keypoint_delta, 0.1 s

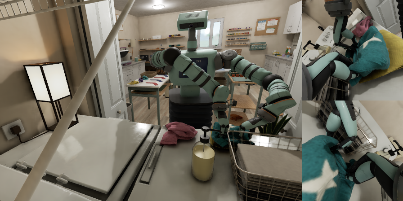R 304 406 576, -1 100 0, -20 0 -98, 0, tips 13 28 104, 18 39 104, 4 39 105. L 389 407 538, 0 100 0, 100 0 6, 1, tips 14 -32 105, 20 -45 105, 4 -46 105. Base. Camera 470, -2 35 94, 100 6 0

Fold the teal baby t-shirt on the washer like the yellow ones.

R500498500t503524490i497485492m500492495 L500498500495500500504500500t502474488i496516492m500508496 B500500500
